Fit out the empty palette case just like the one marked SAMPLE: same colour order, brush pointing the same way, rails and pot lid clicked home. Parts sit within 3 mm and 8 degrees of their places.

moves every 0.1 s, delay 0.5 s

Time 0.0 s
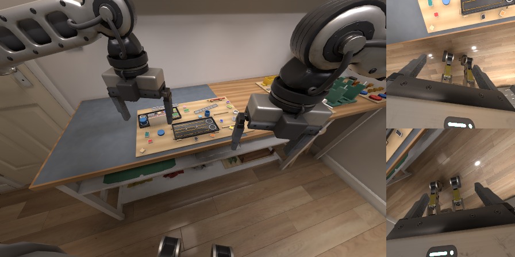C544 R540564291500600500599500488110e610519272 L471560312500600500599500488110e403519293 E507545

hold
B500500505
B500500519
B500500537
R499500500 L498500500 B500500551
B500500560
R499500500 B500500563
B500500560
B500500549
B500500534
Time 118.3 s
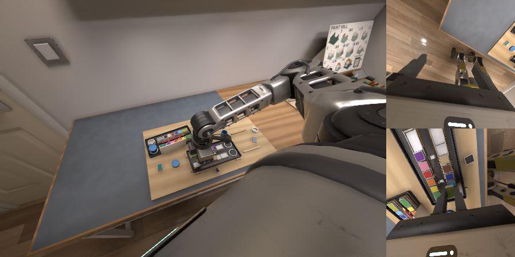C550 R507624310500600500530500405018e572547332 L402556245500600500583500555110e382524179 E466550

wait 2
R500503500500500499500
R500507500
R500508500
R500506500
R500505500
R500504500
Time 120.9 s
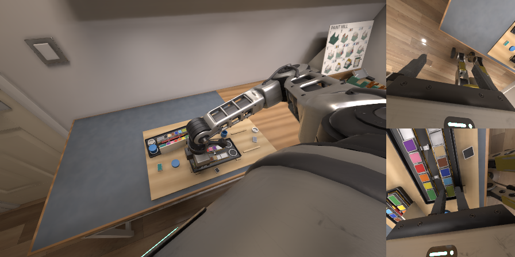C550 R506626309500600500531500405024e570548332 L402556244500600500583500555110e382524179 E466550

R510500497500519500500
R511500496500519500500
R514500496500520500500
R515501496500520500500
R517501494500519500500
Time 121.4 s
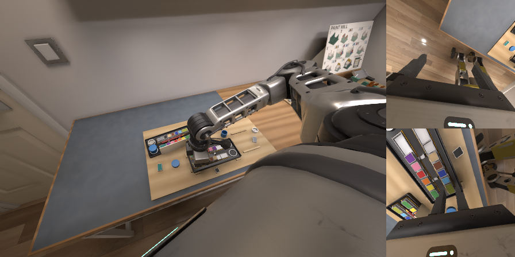C550 R507623309500600500504500400024e573547331 L402557245500600500583500555110e382524179 E466550

R517501495500519500500
R516502495500519500500
R515502495500519500500
R514502495500519500500
R512502496500519500500
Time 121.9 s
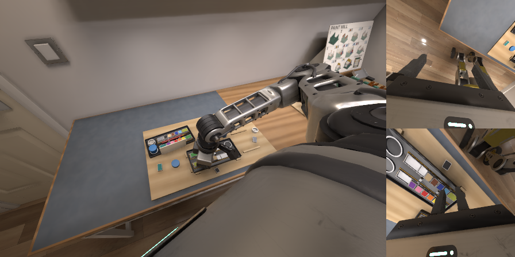C550 R515623307500600500468500405024e581547327 L402557244500600500583500555110e382524179 E466550

R510502497500519500500
R507501498500519500500
R505501499500519500500
R503501499500518500500
R502500500500513500500
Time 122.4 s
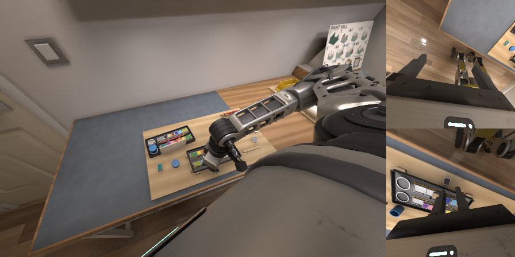C550 R523624304500600500436500423024e589546322 L402557244500600500583500555110e382524178 E466550

R501500500500506500500
R500500499500502500500
hold
R500500500
hold
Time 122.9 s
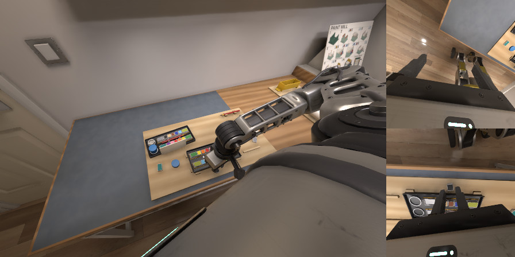C550 R526624303500600500414500449024e592545320 L402557245500600500583500555110e382524179 E466550

hold
R500506500
R500512500500501500500e496502503
R500513500
R500511501
R500508500
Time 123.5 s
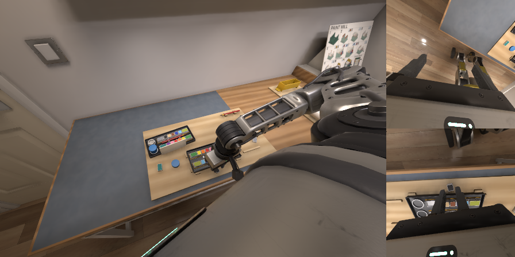C550 R526624303500600500412500452024e592545320 L402557245500600500583500555110e382524179 E466550

R500505500
hold
hold
R500500500500500500476
hold
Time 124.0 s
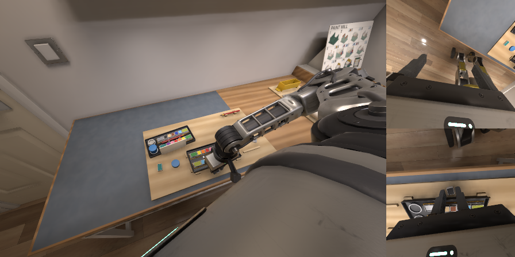C550 R526630303500600500412500453024e590547321 L402557244500600500583500555110e382524179 E466550

hold
hold
hold
hold
R500496500
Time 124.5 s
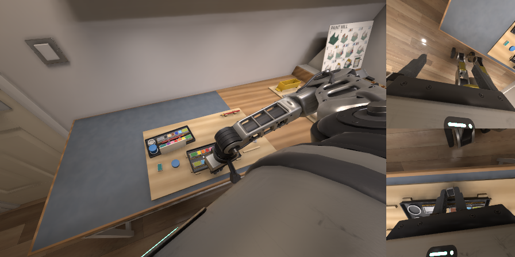C550 R526631303500600500412500453015e590548321 L402557245500600500583500555110e382524179 E466550

R500491500
R500486501
R499484503
R497489509
R496496517
R494500528
R492500537
R490500542
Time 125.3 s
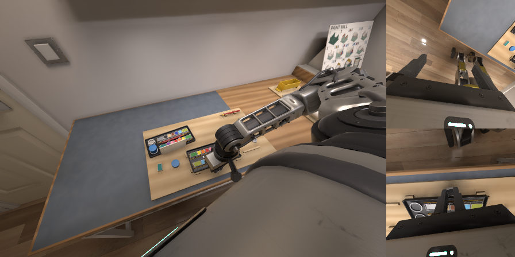C550 R526626303500600500412500453015e591545321 L402557244500600500583500555110e382524179 E466550

R489500544
R490500543
R491500542
R492501535e488499508
R494504526
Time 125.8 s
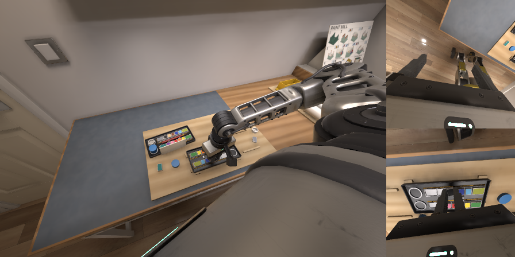C550 R523624317500600500412500453015e590544323 L402557245500600500583500555110e382524179 E466550

R496509516
R498512507
R500511502
R500507500
R500505500
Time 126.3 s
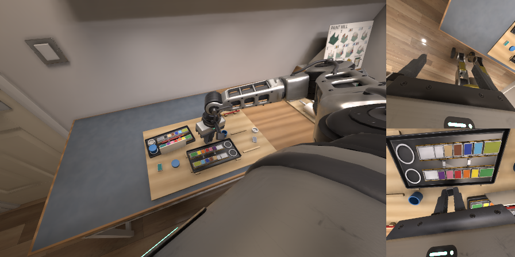C550 R518625338500600500412500453015e584544326 L402557245500600500583500555110e382524179 E466550

R500504500
R500503500
R500502500
hold
hold
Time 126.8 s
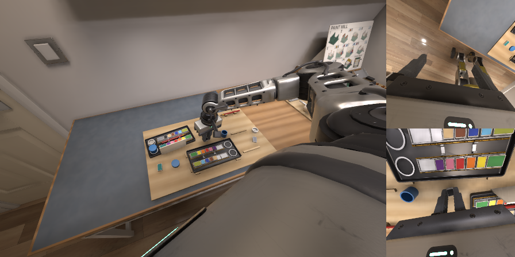C550 R517629341500600500412500453015e582546327 L402557244500600500583500555110e382524179 E466550

R500500500500500500510
hold
hold
hold
R500496500
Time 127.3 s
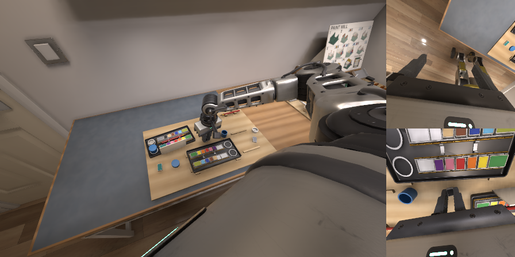C550 R517630341500600500412500453015e582546327 L402557245500600500583500555110e382524179 E466550

R500491500
R500486500500497500500
R501485500500493500503
R500489500500488500500
R500496500499484500500
R500499500499481500500
